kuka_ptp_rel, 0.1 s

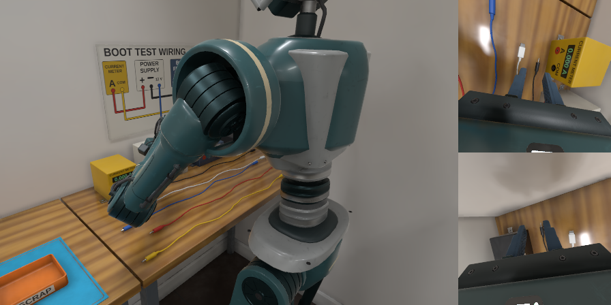R joints 28 71 -36 90 42 -73 -66, 473 -569 957, 29 -44 -85, -94 2 -34, 32. L joints 35 13 -52 101 8 -108 -42, 476 98 929, 39 25 -89, 92 -7 39, 32. Torso joints 493. Base. Camera -241 535 1359, 59 -71 -39, -75 -66 4

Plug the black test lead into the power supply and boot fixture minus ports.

R: PTP_REL {A1 1.77, A2 -3.07, A3 -0.85, A4 -3.97, A5 -0.63, A6 -0.58, A7 -2.26}
L: PTP_REL {A1 1.81, A2 -1.91, A3 -0.13, A4 -5.64, A5 0.23, A6 0.35, A7 -0.75}
